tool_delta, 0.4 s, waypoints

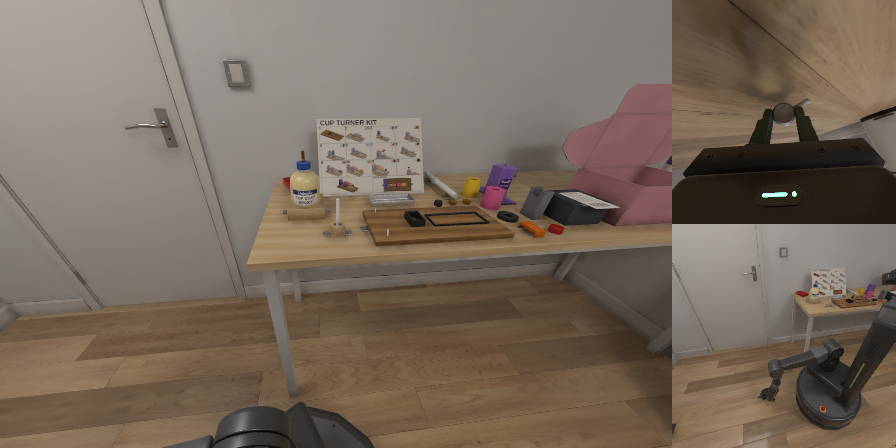R -723 1104 148, -66 71 25, -53 -20 -83, 32. Head -34 31. Camera 1141, 0 51 86, 100 0 0

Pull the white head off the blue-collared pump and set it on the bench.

R429521424500500500490
